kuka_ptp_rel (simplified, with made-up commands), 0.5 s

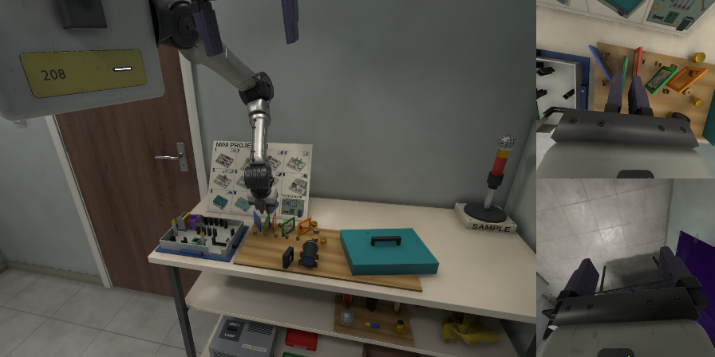R joints 100 14 -81 104 -81 91 -23, 437 51 651, 5 14 -99, 91 40 11, 94. L joints -10 63 -57 107 21 -74 -8, 128 446 113, -17 41 -90, 92 39 0, 13. Torso joints 693. Base. Camera 702 -264 640, -56 72 -41, 80 60 -4

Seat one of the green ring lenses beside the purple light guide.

L: PTP_REL {A1 -0.54, A2 -1.89, A3 -0.16, A4 -4.86, A5 -1.90, A6 3.62, A7 0.61}
